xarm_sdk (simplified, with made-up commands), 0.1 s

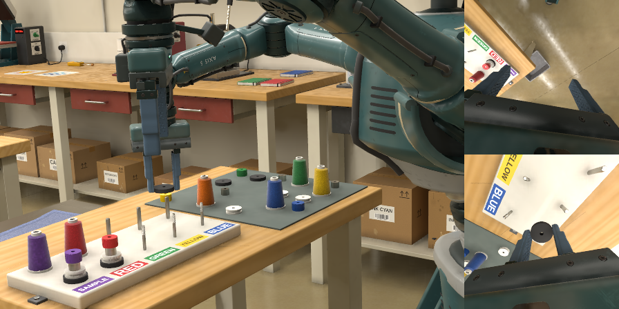R 488 -300 100, 0 0 -100, 98 19 0, 39. L 448 130 280, 0 0 -100, 0 100 0, 110. Base. Camera 339 1143 479, 1 -98 -22, -100 0 -5
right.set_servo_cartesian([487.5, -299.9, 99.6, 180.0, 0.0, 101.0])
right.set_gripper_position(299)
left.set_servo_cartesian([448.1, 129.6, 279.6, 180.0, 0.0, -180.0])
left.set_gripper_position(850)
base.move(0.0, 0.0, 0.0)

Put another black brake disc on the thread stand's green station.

right.set_servo_cartesian([498.0, -243.3, 99.6, 180.0, 0.0, 105.0])
right.set_gripper_position(3)
left.set_servo_cartesian([448.0, 129.6, 279.8, 180.0, 0.0, -180.0])
